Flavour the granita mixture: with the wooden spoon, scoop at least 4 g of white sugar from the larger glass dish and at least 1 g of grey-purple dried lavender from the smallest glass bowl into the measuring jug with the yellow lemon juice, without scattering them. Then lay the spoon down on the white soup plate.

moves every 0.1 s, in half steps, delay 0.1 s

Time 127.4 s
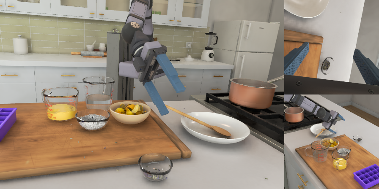C516 R523543390544562435517423438108e499464504

R488510478510528478500
R490510479508528478500
R488508480508528478500
R488510480510528478500
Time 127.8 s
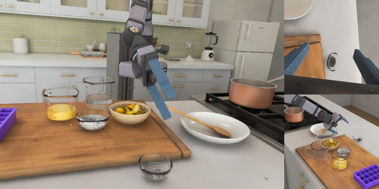C516 R520545385541560431490428432108e499467501

R488510480510528478500
R488510480508528478500
R488510480508526476500
R488510480508526476500
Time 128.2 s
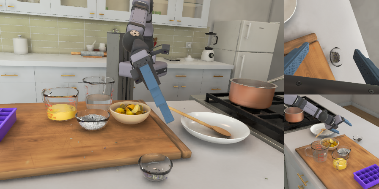C516 R518547381536559427464437431108e499470499

R487510482508528476500
R489508482508528476500
R487508482506526477500
R487510484506526477500
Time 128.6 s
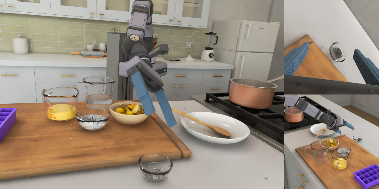C516 R515549377531557424440450438108e499473497

R487512484506528477500
R487510484506528477500
R487512484508526476500
R485512484506526477500
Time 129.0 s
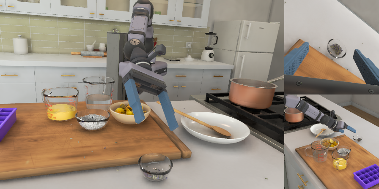C516 R512551373526556421421466450108e500475496

R487510484506528477500
R487512486506528475500
R488512488504526477500
R488512488504524479500
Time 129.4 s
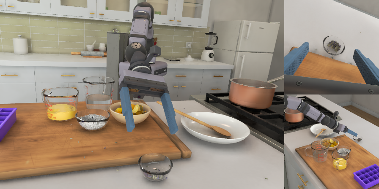C516 R509554370520556419407484466108e501479494

R490510490503520481500
R493508493503516485500
R495504497501508492500
hold
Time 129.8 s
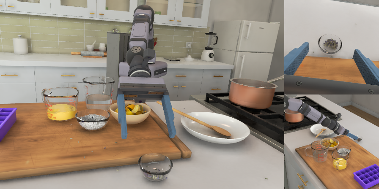C516 R507556368515555418402499481108e501481493

R498502500500502500500
hold
hold
R506510487
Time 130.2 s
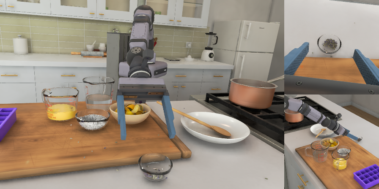C516 R507557368515555418401500483108e501481493

R512520474498500500500
R513528469
R511524468498500498500
R509520470498502498500
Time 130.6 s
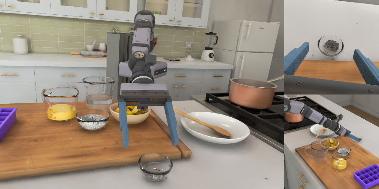C516 R509560363514555418402500483108e502487490

R508516474
R508514476498500500500
R504514477
R502512479
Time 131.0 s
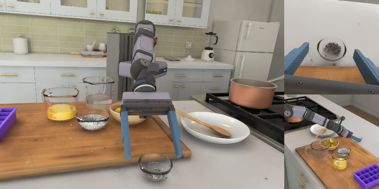C516 R510564358514554417401500483108e503497487

R503510483
R505510485
R503508485
R500506490
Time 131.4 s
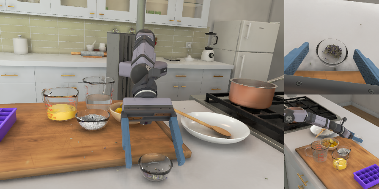C516 R511567354514554417401500483108e503506486

hold
hold
hold
R500500500500500500496
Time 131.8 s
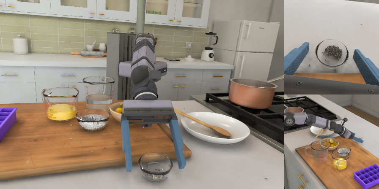C516 R511568353514554417401500483108e503510486

hold
R500500500500500500496
hold
R500500500500500500496
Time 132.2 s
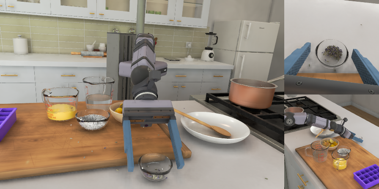C516 R511568353514554417401500483100e503510486

hold
R500500500500500500496
hold
R500500500500500500496
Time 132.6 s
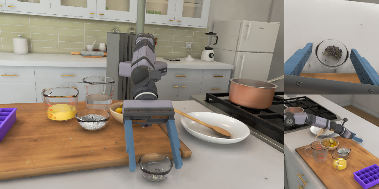C516 R511568353514554417401500483092e503510486

hold
R500500500500500500496
hold
R500500500500500500496
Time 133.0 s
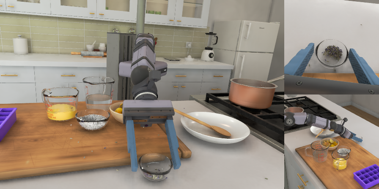C516 R511568353514554417401500483084e503510486

hold
R500500500500500500496
hold
R500500500500500500496
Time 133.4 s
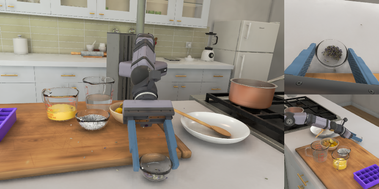C516 R511568353514554417401500483076e503510486

hold
R500500500500500500496
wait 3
R500488502
R500478502
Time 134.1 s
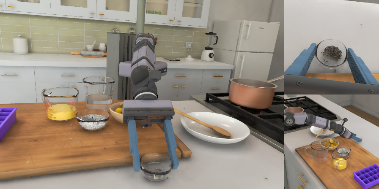C516 R511568353514554417401500483073e503510486

R500470502
R499472504
R499470504
R499474504
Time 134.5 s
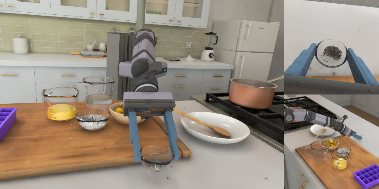C516 R511562354514554417401500483073e503504486

R500484502
hold
hold
hold
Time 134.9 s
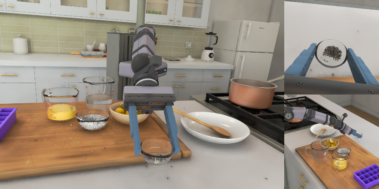C516 R511559354514554417401500483073e503501487

R486500513
R472500527502500500500
R463496533504500501500
R462500537
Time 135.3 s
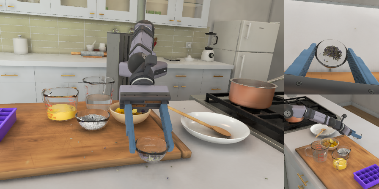C516 R507559357514554417401501483073e502496488

R462502539504500501500
R464500539
R466500537
R471502532504500499500
